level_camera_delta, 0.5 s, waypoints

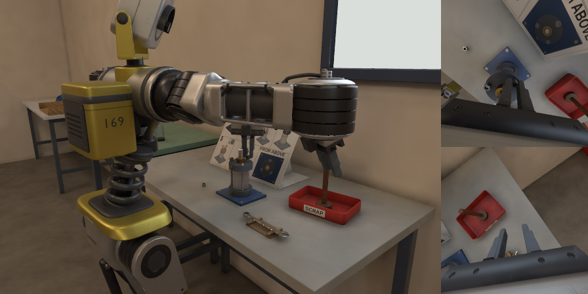R 277 274 774, 39 91 11, 27 0 -96, 32. L 91 326 1087, -1 100 0, 96 1 -26, 12. Base. Camera 473, 0 26 96, 100 2 0

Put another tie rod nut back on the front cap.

R500500500 L499500500499634500488 B500500500
